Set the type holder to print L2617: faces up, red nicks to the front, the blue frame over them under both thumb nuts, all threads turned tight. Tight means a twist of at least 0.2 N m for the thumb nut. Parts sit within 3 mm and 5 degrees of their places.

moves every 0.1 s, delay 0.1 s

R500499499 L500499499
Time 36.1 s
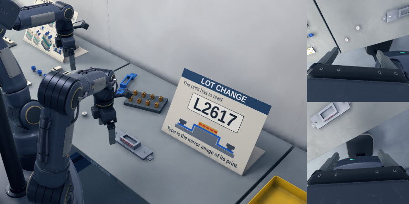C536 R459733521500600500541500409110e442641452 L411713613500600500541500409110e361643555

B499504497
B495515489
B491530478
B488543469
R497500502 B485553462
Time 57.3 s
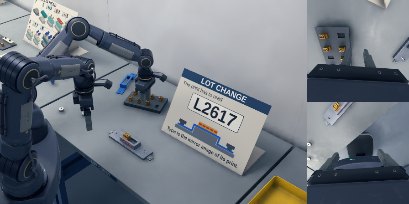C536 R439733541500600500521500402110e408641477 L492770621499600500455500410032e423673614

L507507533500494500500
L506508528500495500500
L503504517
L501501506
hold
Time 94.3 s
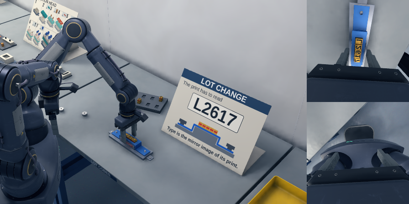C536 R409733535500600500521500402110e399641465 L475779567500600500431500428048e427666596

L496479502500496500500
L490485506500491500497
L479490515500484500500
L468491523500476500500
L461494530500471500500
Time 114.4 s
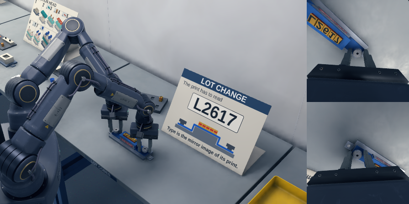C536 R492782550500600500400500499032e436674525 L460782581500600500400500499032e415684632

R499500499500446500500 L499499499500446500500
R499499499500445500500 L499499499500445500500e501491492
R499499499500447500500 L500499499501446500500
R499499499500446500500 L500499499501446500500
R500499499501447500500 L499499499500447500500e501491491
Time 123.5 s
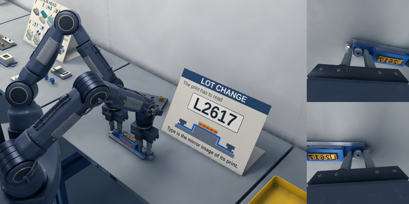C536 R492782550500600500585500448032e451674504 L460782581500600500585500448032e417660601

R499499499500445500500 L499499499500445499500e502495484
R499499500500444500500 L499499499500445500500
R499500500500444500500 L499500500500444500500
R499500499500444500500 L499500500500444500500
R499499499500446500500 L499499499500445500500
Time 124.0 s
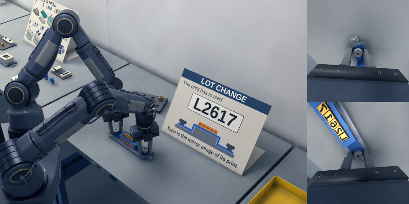C536 R492782550500600500591500543032e457677497 L460782581500600500590500543032e418657591

R499499500500444500500 L499499499500444500500
R499500500500444499500 L499500499500444500500e503499465
R499500500500456499500 L499500500500456500500e503500465
R499500499500478500500 L500499499501479500500
hold
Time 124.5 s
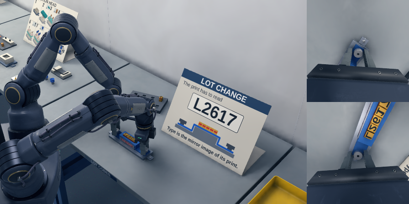C536 R492782550500600500525500597032e461681491 L460782581500600500524500597032e419656577

hold
R499499500500501500468 L499499501500501500468
L499499500
hold
hold
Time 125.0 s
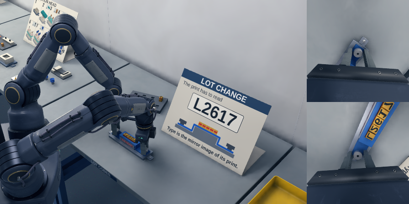C536 R492782550500600500523500597029e461682491 L460782581500600500523500597028e419656575

hold
hold
R499499499500512500500 L499500499500512499500e501500500
R499499499500533500500 L499500499500533500500
R499499499500549500500 L499500499500549500500
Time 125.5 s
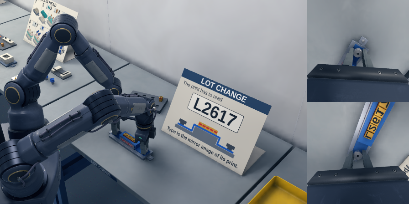C536 R492782550500600500535500594024e461681491 L460782581500600500535500594024e419656575

R499499499500554500500 L499500499500555500500
R499499499500555500500 L499500499500555500500
R499499499500557500500 L499500499500557500500
R499499499500555500500 L499500499500555500500
R499499499500555500500 L499500499500555500500
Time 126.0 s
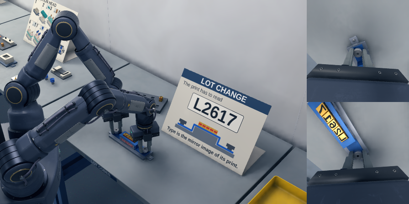C536 R492782550500600500597500523024e457677497 L460782581500600500597500523024e418656585

R499499499500555500500 L498500499500555500500
R498499499500556500500 L498500499500556501500
R498499499500556500500 L498500499500555501500
R498499499500555500500 L498500499500555501500
R498499499500556500500 L498500499500556501500
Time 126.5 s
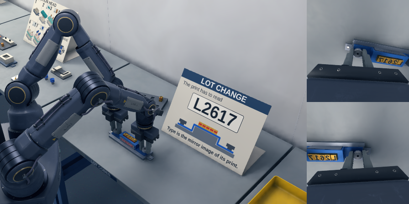C536 R492782550500600501572500431024e451674504 L460782581500600500573500431024e418658595

R498499499500555500500 L498500499500555501500
R497499499500555500500 L498500499500555501500e500509521
R497499499500555500500 L498500499500555501500
R497499499500555501500 L498500499500555500500
R497499500500555501500 L498500499501556500500
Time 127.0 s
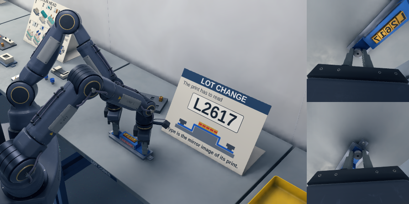C536 R492782550501600500482500402024e445672512 L460782581500600500482500402024e417662605

R497499500500556500500 L498500500501557500500
R497499500500556500500 L498500500501556500500
R498499500500555500500 L498500500500554500500
R498499500500555500500 L498500500500555500500e500512518
R498499500500555500500 L498500500501555500500
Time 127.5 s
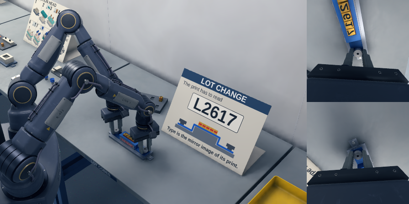C536 R492782550500600500407500463024e439673521 L460782581500600500408500462024e417666613

R498499501500555500500 L498500500501556500500
R498499501500555500500 L498500500500555500500
R498499501500555500500 L498500500500555500500
R499499501501556500500 L498500500500556500500
R499499501501555500500 L498500500500555500500e501514514
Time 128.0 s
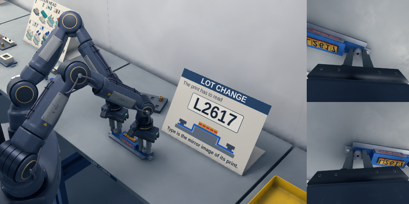C536 R492782550500600500418500558024e432676530 L460782581500600500418500557024e416671620

R499499500500543500500 L499500500500543500500
R499499500500522500500 L499500500500522500500
hold
hold
R499499500500499500510 L499500500501500500510
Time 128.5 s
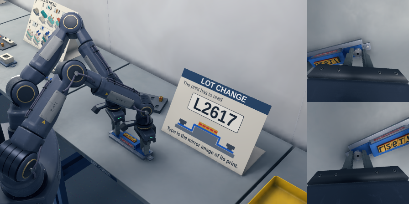C536 R492782550500600500456500590024e429678535 L460782581500600500455500589024e416675624

R499499500500499500508 L499500500501500500508
hold
hold
hold
hold
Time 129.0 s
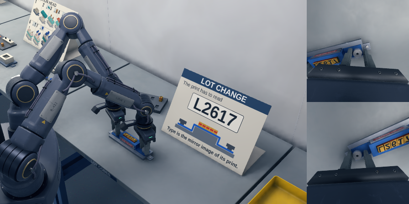C536 R492782550500600500455500590032e429678535 L460782581500600500455500590032e416675624

R499500499500496500500 L499499498500496500500
R499500499500478500500 L499499498500478500500
R500499499501458500500 L499499499500458500500
R500499498501447500500 L500499499500447500500
R499499498500446500500 L500499499500445500500
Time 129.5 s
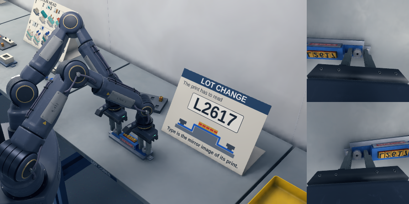C536 R492782550500600500424500565032e431677532 L460782581500600500424500565032e416673622

R499499499500445500500 L499499499500444500500e500492489
R499499500500444500500 L499499499500444500500
R500499499500445500500 L499499499500445500500
R500499499500444500500 L500499499501444500500
R499499499500445500500 L499499499501445500500
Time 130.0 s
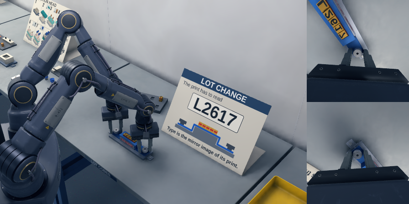C536 R492782550500600500404500471032e437673524 L460782581500600500404500471032e417668616

R499499499500445500500 L499499499500445499500
R499499499500444500500 L499499500500444499500
R499500499500444500500 L499499499500444500500e502494487
R499500499501446500500 L500499499500446500500
R500499499500445500500 L499499500500445500500
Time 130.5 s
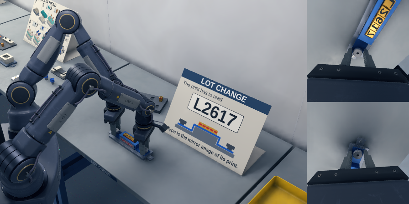C536 R492782550500600500472500404032e443672515 L460782581500600500472500404032e417663607

R500499499500445500500 L499499499500444500500
R499499500500445500500 L499499499500444500500
R499499499500444500500 L500499499500444500500
R499499499500444500500 L500499499500444500500
R499499499500444500500 L499500500500444500500
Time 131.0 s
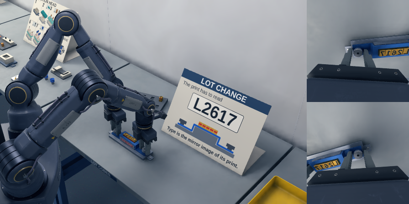C536 R492782550500600500565500424032e449673507 L460782581500600500565500424032e418659598

R499500500500444500500 L499500500500444499500
R499500500500445500500 L499499499500445500500e502496483
R499500499500444500500 L499499499500445500500
R499499499500445500500 L499499500500445500500
R499499499500445500500 L499500499500445500500
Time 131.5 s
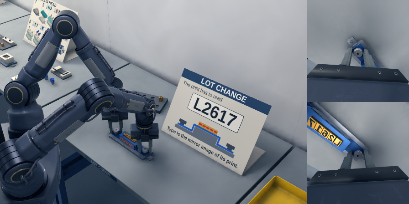C536 R492782550500600500599500515032e455676499 L460782581500600500599500515032e418657588

R500499499500445500500 L499499499500445500500
R500500500500444500500 L500499500501445500500
R499500500500444500500 L499499500501444500500e502500479
R499500500500448499500 L499500499500448500500
R499499499500467500500 L499500500500467499500e502502484
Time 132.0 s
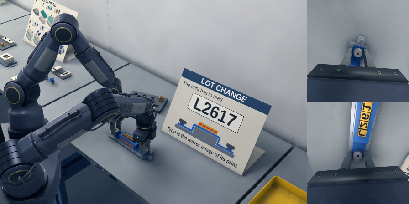C536 R492782550500600500542500591032e460681492 L460782581500600500542500591032e419656577

R499499500500486500500
hold
R498499500500500500468 L499499500500500500468
hold
hold
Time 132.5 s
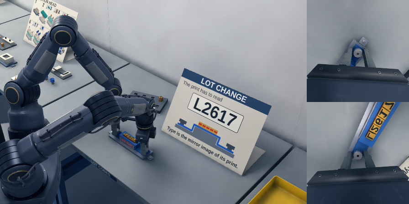C536 R492782550500600500523500597032e461682491 L460782581500600500522500597032e419656572

L499499499500501500500
hold
hold
R500500499500504500500 L499499499500504500500
R500500499500522500500 L499499499500522500500
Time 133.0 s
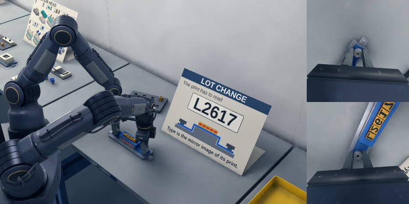C536 R492782550500600500523500597024e461682491 L460782581500600500523500597024e419656573

R499500499500543499500 L499500499500542500500
R499500499500554499500 L499500499500553500500
R499500499500556500500 L499500499500556500500
R499500499500555500500 L499500499500556500500
R499500499500555500500 L499500499500555500500
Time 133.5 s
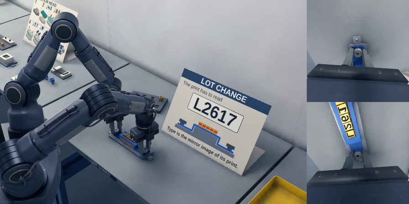C536 R492782550500600500586500551024e458679495 L460782581500600500586500552024e419656580

R499500499500556500500 L499500499500556500500
R499500499500556500500 L498500499500556500500e500505524
R498500498500555500500 L498500499500555500500
R498500498500556500500 L498500499500555500500
R498500498500556500500 L498500499500556500500
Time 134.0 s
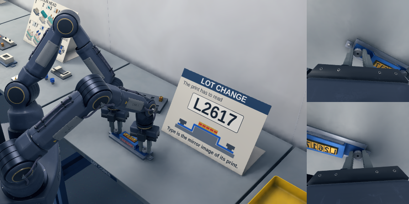C536 R492782550500600501590500456024e453675502 L460782581500600500590500456024e418657592

R498500499500555500500 L498500499500555500500
R498500499500556500500 L498500499500556500500
R498500499500556501500 L498500499500555500500
R497500499500555501500 L498500499501555500500
R497500499500556501500 L498500499501556500500
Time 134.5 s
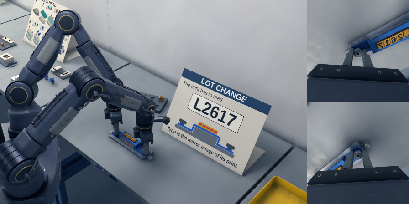C536 R492782550500600500511500401024e447672510 L460782581500600500512500401024e417660601

R497500499500556500500 L498500499501556501500e501511520
R497500500500556500500 L498500500501556501500
R497500500500554501500 L498500500500554500500
R497500500500555501500 L498500500500555500500
R498500500500555500500 L498500500500555500500
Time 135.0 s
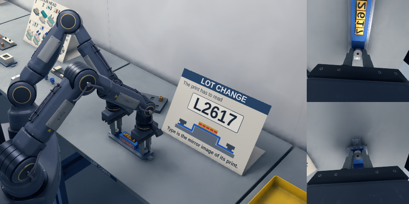C536 R492782550500600500423500436024e441672518 L460782581500600500423500436024e417665611

R498500500500556500500 L498500500500556500500
R498500500500556500500 L498500500501556500500
R498500501500555500500 L498500500501555500500
R498500501500555500500 L498500500500555500500
R498500501500555500500 L498500500500555500500
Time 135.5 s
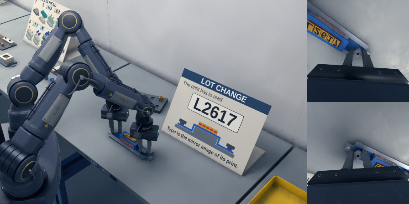C536 R492782550500600500405500531024e435674527 L460782581500600500405500530024e416670618

R499500501500556500500 L498500500500556500500e500514515
R499500501500552500500 L498500500500552500500
R499500500500534500500 L499500500501534500500
L499500500501513500500
hold
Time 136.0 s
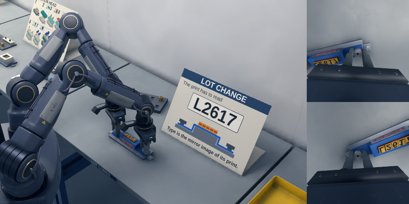C536 R492782550500600500455500590024e429678534 L460782581500600500455500589024e416675624

hold
R499499500501500500510 L499500500500500500510
R499499500501500500508 L499500500500500500508
hold
L499499499
R500499499500496500500 L499499499500496500500
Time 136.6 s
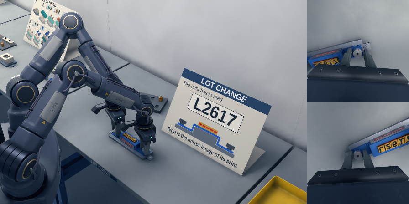C536 R492782550500600500456500590034e429678534 L460782581500600500456500590034e416675624

R500500499500477500500 L499499499500477500500
R500500499500457500500 L499499499500456500500
R499499499500446500500 L500499498500446500500
R499499498500443500500 L500499498501443500500e503492488
R499499499500444500500 L499499499501444500500
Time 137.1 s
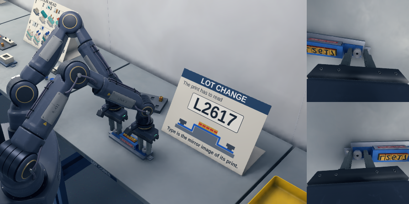C536 R492782550500600500417500556032e433676530 L460782581500600500417500556032e416672621

R499500499500443500500 L499499499500443500500
R499499499501442500500 L499499499500442500500
R500499499501443500500 L500499499500443500500
R500499499500443500500 L500499499500442500500
R499499499500444500500 L499499499500444500500
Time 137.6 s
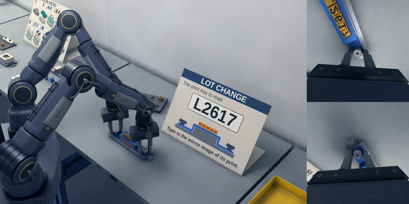C536 R492782550500600500409500459032e439673521 L460782581500600500409500459032e417667613

R499499499500443500500 L499499500500443500500
R499500499500444500500 L499499499500444500500
R500499499500443500500 L499499499500443500500
R500499499500444500500 L499499499500444500500
R499499499500443500500 L499499500500443500500e502494484
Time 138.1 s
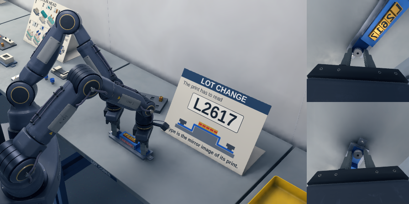C536 R492782550500600500486500401032e445672513 L460782581500600500486500401032e417662605

R498500500500443500500 L499499500501443500500
R499499499500443500500 L500500499501443500500
R499499499500442500500 L500500499500442500500
R500499499500442500500 L499499499500442499500e501496483
R499500500500443500500 L499499500500443499500
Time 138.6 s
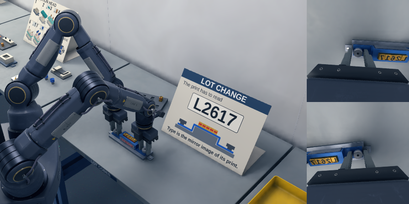C536 R492782550500600500577500437032e451674504 L460782581500600500577500437032e418659595

R499500500500444500500 L499499499500444500500
R499500499500444500500 L499500499500444500500
R499499499500443500500 L499500499500443500500
R499499499500443500500 L499499500500443500500
R499499500500443500500 L499499500500443500500
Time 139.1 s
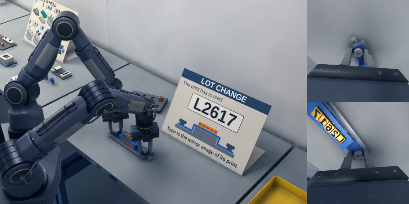C536 R492782550500600500595500532032e457678497 L460782581500600500594500533032e419657584

R500500500500443500500 L499499500500444500500
R499500500500444500500 L499499499500444500500
R499500499500448500500 L499499499501448500500
R499499499500466500500 L499500499501466500500
L500500500
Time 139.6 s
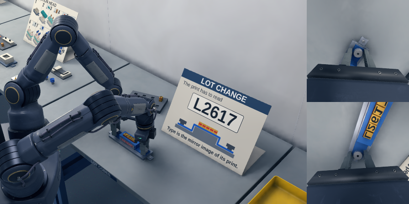C536 R492782550500600500523500597032e461682491 L460782581500600500523500597032e420656572

R499499500501498500500
R499500500500500500468 L499499500500501500468
hold
R499499500
hold
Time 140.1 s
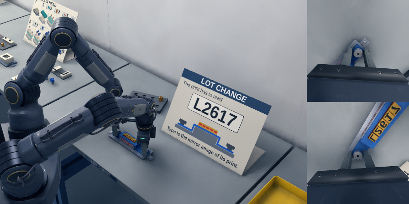C536 R492782550500600500512500599032e462683490 L460782581500600500512500599032e420657570

hold
hold
R499499500501504500500 L499499499500503499500
R499499500501522500500 L499499499500522500500
R499499500500543500500 L499500499500543500500
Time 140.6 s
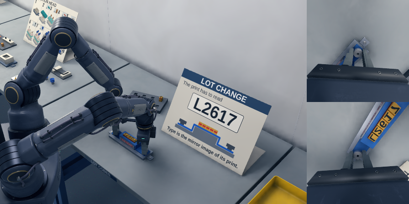C536 R492782550500600500514500599024e462683490 L460782581500600500513500599024e420657570

R499499499500553500500 L499500499500554500500
R499499499500555500500 L499500499500555500500
R499499499500556500500 L499500499500557500500
R499499499500556500500 L499500499500556500500
R499499499500555500500 L499500499500556500500
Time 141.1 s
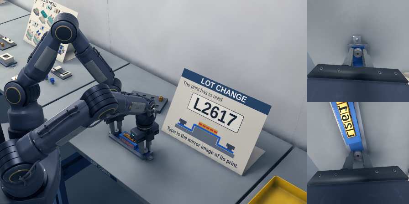C536 R492782550500600500585500552024e458679495 L460782581500600501585500553024e419656580

R499499499499555500500 L499500499500555500500
R498499499499556500500 L498500499500556501500
R498499499500555500500 L498500499500555501500
R498499499500556500500 L498500499500556501500
R498499499500556500500 L498500499500555501500
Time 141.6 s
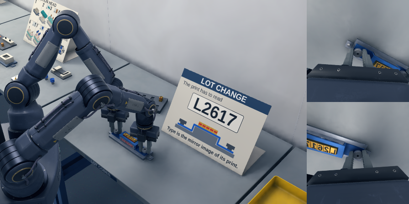C536 R492782550500600500590500457024e453675502 L460782581501600500590500457024e418657591

R498499499500557500500 L498500499500556501500
R498499499500557500500 L498500499500557501500
R498499499500555500500 L498500499500555501500
R498499499500554500500 L498500499500555501500e500509521
R498499499500556501500 L498500499501556501500
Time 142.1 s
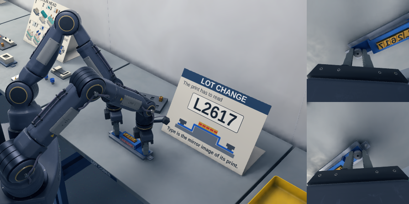C536 R492782550500600500513500401024e447673511 L460782581501600500513500401024e418660601

R498499500500556501500 L498500500501556500500
R498499500500556500500 L498500500500556500500
R498499500500555500500 L498500500500555500500
R498499500500556500500 L498500500501556500500
R498499500500556500500 L498500500501556500500
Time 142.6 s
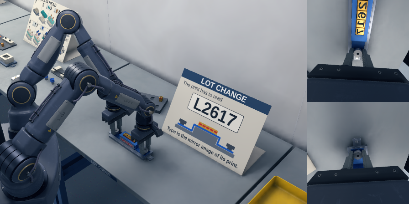C536 R492782550500600500423500436024e441673519 L460782581500600500424500436024e417664610

R498499500500555500500 L498500500500555500500e500512518
R498499500500555500500 L498500500500555500500
R498499500500556500500 L498500500500556500500
R498499500500556500500 L498500500501556500500
R498499500500556500500 L498500499501556500500
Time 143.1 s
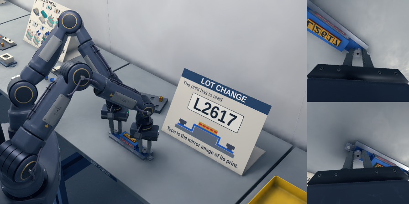C536 R492783550500600500404500529024e434675528 L460782581500600500404500529025e416670618

R498499500500554500500 L498500499500554501500
R498499500500536500500 L498500500500536501500
L498500500500515500500
hold
hold
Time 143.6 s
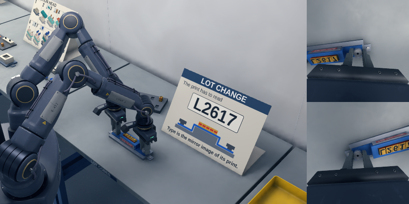C536 R492782550501600500445500584024e430678534 L460782581500600500445500584024e416673622

R498499500500501501520 L498500500500500500520
hold
hold
hold
hold
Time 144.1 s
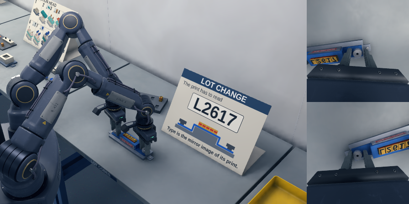C536 R492782550500600500446500584037e430678534 L460782581500600500445500584043e416673622

hold
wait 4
R500500498 L500499498
hold
L499499498
R499499499
